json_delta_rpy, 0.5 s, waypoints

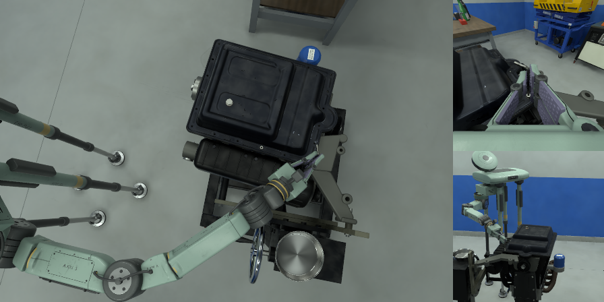R 513 831 1019, -8 94 -33, 100 8 0, 4. Camera 476 552 1885, -14 9 -99, 56 83 0

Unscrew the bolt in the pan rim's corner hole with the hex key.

{"arm": {"position": {"x": 1.6, "y": -0.5, "z": 6.1}, "rotation": {"roll": 0.5, "pitch": 0.2, "yaw": 7.6}, "grip": 0.00}}
